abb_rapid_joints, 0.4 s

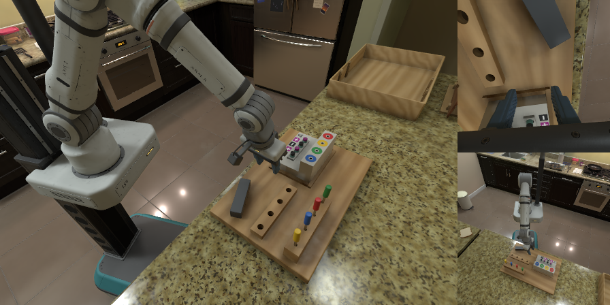R joints -2 30 106 24 38 -80, 605 74 102, 13 26 -96, -89 45 0, 46. Torso joints 553. Camera 665 -398 601, -25 68 -69, 96 29 -7
MoveAbsJ [-2.0,30.5,106.2,24.2,37.8,-79.8], vmax, fine, tool0;
g_MoveTo 46.1;
Set_torso [553.5];

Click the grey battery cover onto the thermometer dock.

MoveAbsJ [4.7,29.0,110.3,23.2,42.2,-103.2], vmax, fine, tool0;
